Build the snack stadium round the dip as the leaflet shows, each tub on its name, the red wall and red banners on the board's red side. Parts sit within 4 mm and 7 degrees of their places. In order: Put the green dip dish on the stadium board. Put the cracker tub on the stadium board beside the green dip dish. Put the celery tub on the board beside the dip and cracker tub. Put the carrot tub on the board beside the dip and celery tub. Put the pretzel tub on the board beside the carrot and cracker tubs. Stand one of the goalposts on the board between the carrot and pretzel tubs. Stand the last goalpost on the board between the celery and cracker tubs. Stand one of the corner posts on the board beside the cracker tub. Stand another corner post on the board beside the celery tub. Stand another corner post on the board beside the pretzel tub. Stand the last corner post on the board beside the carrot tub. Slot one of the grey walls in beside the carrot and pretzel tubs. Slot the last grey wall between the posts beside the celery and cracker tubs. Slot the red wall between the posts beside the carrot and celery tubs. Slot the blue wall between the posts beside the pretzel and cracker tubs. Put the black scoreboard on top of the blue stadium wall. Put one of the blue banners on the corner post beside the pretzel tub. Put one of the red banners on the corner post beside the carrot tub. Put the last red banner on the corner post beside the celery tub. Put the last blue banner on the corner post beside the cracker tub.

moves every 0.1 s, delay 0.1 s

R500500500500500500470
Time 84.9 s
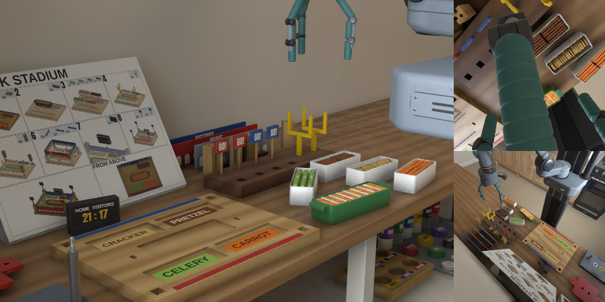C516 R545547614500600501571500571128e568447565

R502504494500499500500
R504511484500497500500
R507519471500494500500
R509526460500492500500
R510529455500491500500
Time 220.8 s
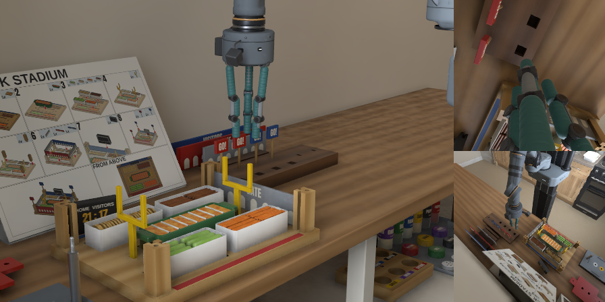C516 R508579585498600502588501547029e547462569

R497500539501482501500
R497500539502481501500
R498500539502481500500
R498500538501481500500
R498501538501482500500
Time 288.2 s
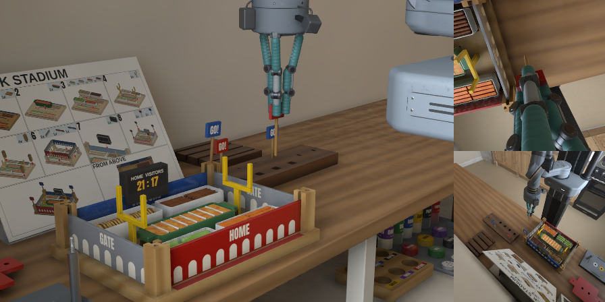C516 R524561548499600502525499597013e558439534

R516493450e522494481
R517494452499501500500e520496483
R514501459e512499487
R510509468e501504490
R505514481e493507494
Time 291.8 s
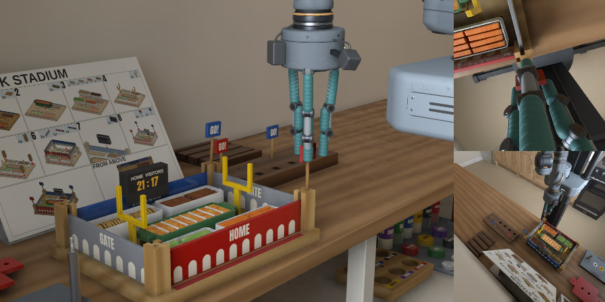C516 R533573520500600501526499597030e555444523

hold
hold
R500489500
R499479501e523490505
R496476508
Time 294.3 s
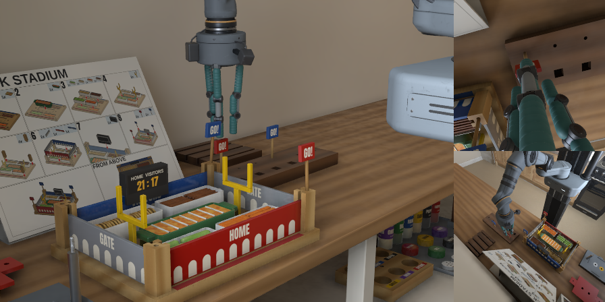C516 R496581592501600501524498597030e535473564

R500500500
R500500500500500500500
hold
R500501500
R499509500
R499517500
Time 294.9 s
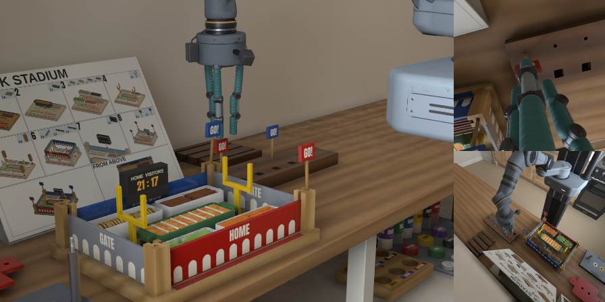C516 R496582592501600501523499597030e535474564

R499519500
R500515500
R500508500500500500500
hold
hold
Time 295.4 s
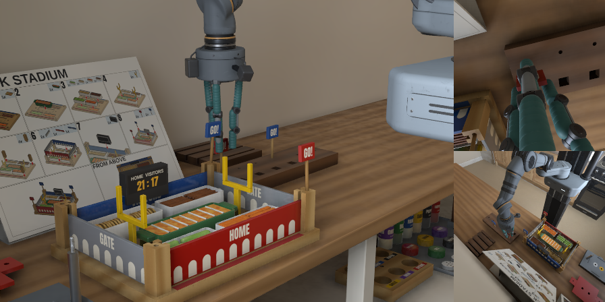C516 R496589592501600501523499597030e533478565

R500500500500500500479
hold
hold
hold
hold
hold
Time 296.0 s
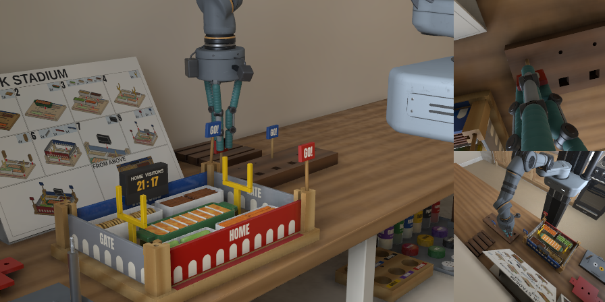C516 R496589592501600501523499597013e533478565

hold
hold
R500488500
R500474500
R500459498e511478493
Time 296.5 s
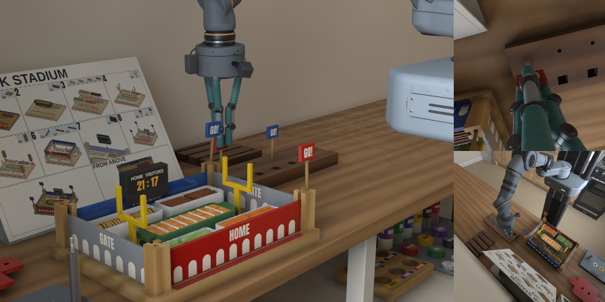C516 R496583592501600501523499597013e534475564

R500451496
R499446491
R497448485
R495452477
R495456469
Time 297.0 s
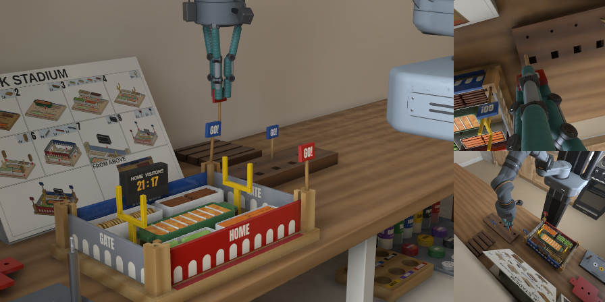C516 R495556586500600502523498597013e541459556

R494464460
R493473453
R492483448
R491490446499501500500
R491496446
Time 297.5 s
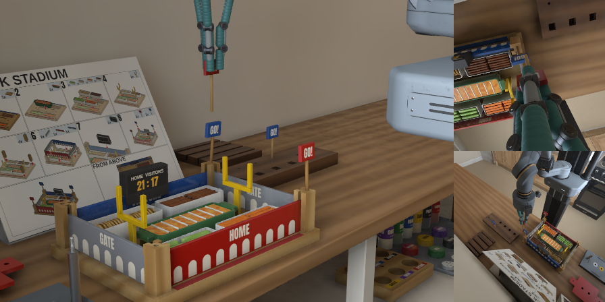C516 R491543563500600502523498597013e543450544

R492499446
R492500445
R491500445
R491500445
R491500445
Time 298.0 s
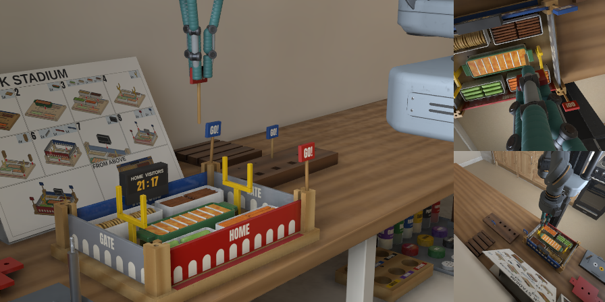C516 R486542530500600501524499597013e540446526

R491500446500501500500
R492500446e492504476
R492500446e491505476
R492500447
R491501446
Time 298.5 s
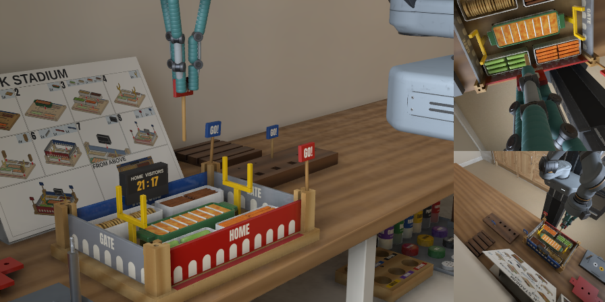C516 R482542501500600501525499597013e535447512

R491503445
R491507447
R491511448499500501500
R492520452499501501500
R493528456
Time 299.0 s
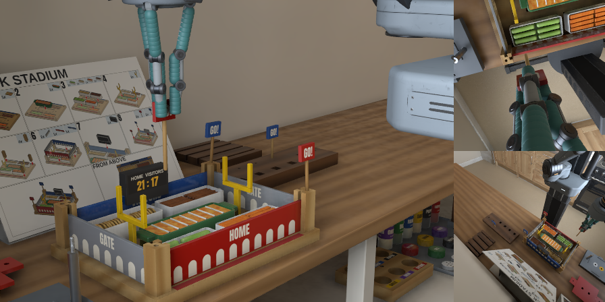C516 R477546474500600501525499597013e528451498

R495534468
R497535481
R499528492
R500519499
R500509501
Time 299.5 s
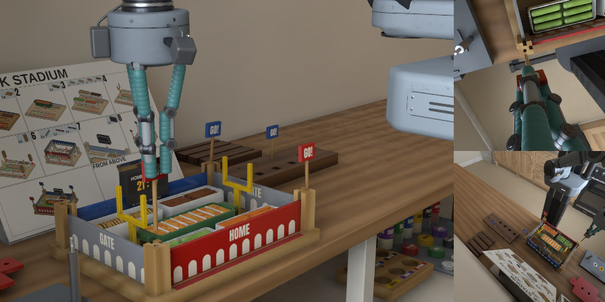C516 R475563462500600501526499597013e520460487

R500503501500500501500
hold
hold
hold
hold
R499502500
